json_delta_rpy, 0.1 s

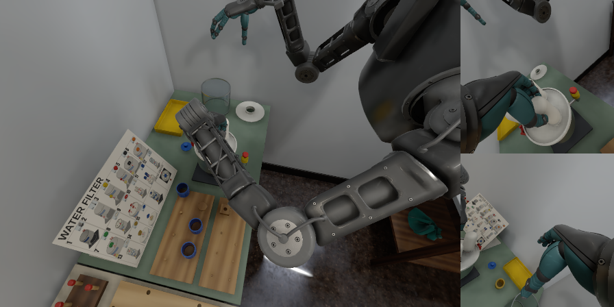R 509 -244 1254, 24 9 -97, 91 33 25, 96, tips 15 -12 123, 21 106 124, 4 106 125, -13 107 122. L 488 58 1050, 0 1 -100, 21 98 1, 37, tips 19 -20 124, 24 -73 125, 6 -72 125, -10 -42 57. Base. Camera 374 519 1638, 8 -56 -82, -98 -19 3

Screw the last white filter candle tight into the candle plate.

{"left": {"position": {"x": 0.1, "y": -0.7, "z": 0.0}, "rotation": {"roll": -0.6, "pitch": 0.0, "yaw": -12.1}, "grip": 0.22}}
